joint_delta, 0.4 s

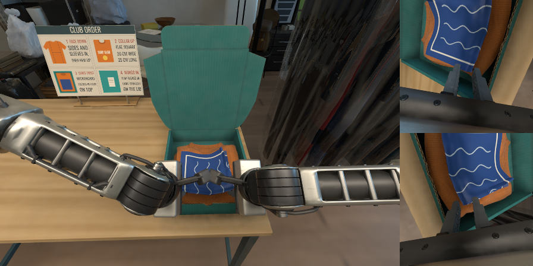R joints 64 43 -93 133 -149 79 0, 380 -87 884, 51 17 -84, 85 2 52, 23. L joints 92 27 -120 130 36 -70 28, 378 51 885, 53 -16 -83, -85 -2 -53, 23. Torso joints 427. Base. Head 0 42. Camera 124 0 1306, 74 0 -67, 0 -100 0

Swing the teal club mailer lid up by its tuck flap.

R548613537536637466425503 L578588493543602558430505 T501 B500500500 E500501
